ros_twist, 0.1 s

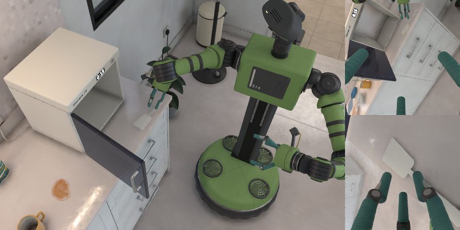R 271 -485 56, 71 -11 -69, -48 -80 -36, 37. L 439 53 304, -23 -89 -39, -81 40 -43, 102. Camera 1133 54 1329, -54 -27 -80, -45 90 0

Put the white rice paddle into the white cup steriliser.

right_twist: {linear: {x: 0.022, y: -0.001, z: -0.083}, angular: {x: 0.00, y: 0.00, z: 0.00}}
right_gripper: {position: 0.037}
left_twist: {linear: {x: 0.000, y: 0.000, z: 0.000}, angular: {x: 0.00, y: 0.00, z: 0.00}}
left_gripper: {position: 0.102}
